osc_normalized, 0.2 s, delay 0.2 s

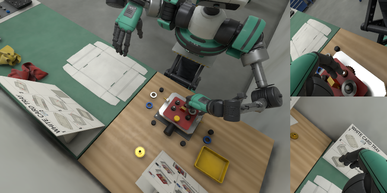R 463 -179 359, 0 0 -100, 100 0 0, 96, tips 15 -12 123, 21 106 124, 4 106 125, -13 107 122, -28 104 102. L 447 161 130, 0 0 -100, 40 91 0, 48, tips 15 -15 124, 24 -78 125, 6 -78 125, -10 -40 66, -22 -39 59. Base. Camera 833 103 766, -42 -24 -87, -54 84 3

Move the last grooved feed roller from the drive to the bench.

[0.000, 0.000, 0.000, 0.000, 0.000, 0.000, -1.00, 0.000, 0.000, 0.000, 0.000, 0.000, 0.000, 0.000, 0.000, 0.000, 0.000, 0.000, 0.000, 0.000, 0.000, 0.000, -0.003, -0.002, -0.059, 0.000, 0.000, 0.000, 0.00, 0.000, 0.000, 0.000, 0.000, 0.000, 0.000, 0.000, 0.000, 0.000, 0.000, 0.000, 0.000, 0.000, 0.000, 0.000, 0.000, 0.000, 0.000]
